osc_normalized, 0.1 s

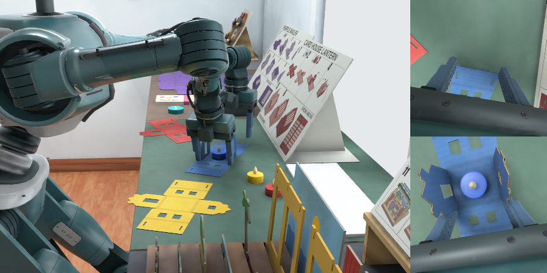R 402 45 15, 13 27 -96, 91 -42 0, 74. L 474 203 33, -1 -2 -100, 91 -42 0, 69. Base. Camera 295 -1165 462, 7 95 -31, 100 -7 0

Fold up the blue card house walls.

[0.000, 0.000, 0.000, 0.000, 0.000, 0.000, -0.34, 0.000, 0.000, 0.000, 0.008, -0.001, 0.000, 0.37, 0.000, 0.000, 0.000]
